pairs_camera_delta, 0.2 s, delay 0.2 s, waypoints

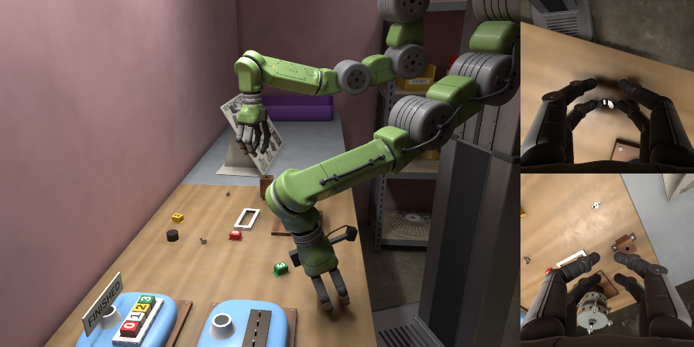R -19 -73 1228, 4 93 37, 64 -31 71, 19, tips 19 -17 146, 18 18 146, -18 18 147, -18 -18 147. L 151 251 815, 38 84 38, 10 37 -92, 30, tips 18 23 146, 18 -23 146, -18 -23 146, -18 23 147. Base. Camera 563, -4 -93 -37

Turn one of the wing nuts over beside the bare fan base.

R: position x=+0 y=+0 z=+0 rotation rx=+0.0 ry=+0.1 rz=-0.2 grip=+1 thumb thumb_x=+0 thumb_y=+0 thumb_z=+0 index index_x=+0 index_y=+1 index_z=+0 middle middle_x=+0 middle_y=+0 middle_z=+0 ring ring_x=+0 ring_y=+0 ring_z=+0 | L: position x=+0 y=+1 z=+0 rotation rx=-0.4 ry=+0.1 rz=+0.2 grip=-16 thumb thumb_x=+0 thumb_y=-5 thumb_z=-1 index index_x=+0 index_y=+7 index_z=-2 middle middle_x=+0 middle_y=+7 middle_z=-1 ring ring_x=+0 ring_y=-7 ring_z=-1 | base forward=+0 left=+0 turn_left=+0.0
